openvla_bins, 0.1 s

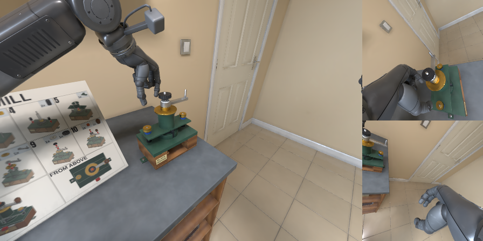R 320 -43 195, 0 86 52, -1 -52 86, 36, tips 15 21 124, 23 72 125, 6 72 126, -10 40 66, -21 39 60. L -91 -72 392, 0 85 52, -35 49 -80, 33, tips 15 -13 124, 15 -78 125, 6 -44 74, -10 -40 66, -22 -39 59. Base. Head 0 17. Camera 367, 0 -86 -52

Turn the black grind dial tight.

128 128 128 128 128 128 94 128 128 128 128 128 128 128 128 128 128 128 128 128 128 128 140 128 128 128 128 128 93 128 128 128 128 128 128 128 128 128 128 128 128 128 128 128 128 128 128 128 128
